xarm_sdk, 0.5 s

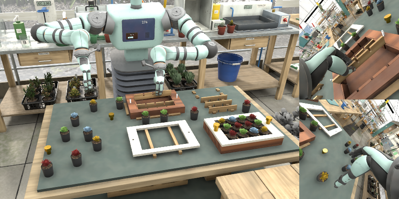R 498 -302 175, 0 0 -100, 100 0 0, 81, tips 13 -10 103, 18 89 104, 3 90 105. L 478 21 73, 7 -8 -99, -100 5 -8, 1, tips 13 -30 104, 17 -43 105, 3 -43 106. Base. Camera 1617 -261 699, -85 18 -49, 21 98 0
right.set_servo_cartesian([497.6, -302.2, 174.6, -179.9, 0.1, 89.8])
right.set_gripper_position(850)
right.move_thumb(12.7, -10.4, 103.3)
right.move_index(17.8, 89.1, 104.3)
right.move_middle(3.4, 89.7, 105.3)
left.set_servo_cartesian([478.4, 21.4, 73.4, -175.5, -4.6, -93.2])
left.set_gripper_position(7)
left.move_thumb(12.8, -29.9, 103.9)
left.move_index(17.5, -43.3, 105.0)
left.move_middle(3.3, -43.0, 105.5)
base.move(0.0, 0.0, 0.0)

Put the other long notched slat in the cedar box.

right.set_servo_cartesian([497.7, -302.6, 174.4, -179.9, 0.1, 89.8])
right.move_thumb(12.6, -10.3, 103.3)
right.move_index(17.8, 89.0, 104.3)
right.move_middle(3.4, 89.6, 105.3)
left.set_servo_cartesian([478.8, 21.3, 69.8, -175.1, -5.4, -93.3])
left.set_gripper_position(0)
left.move_thumb(13.7, -39.7, 100.7)
left.move_index(16.7, -38.3, 102.6)
left.move_middle(3.8, -40.1, 104.1)
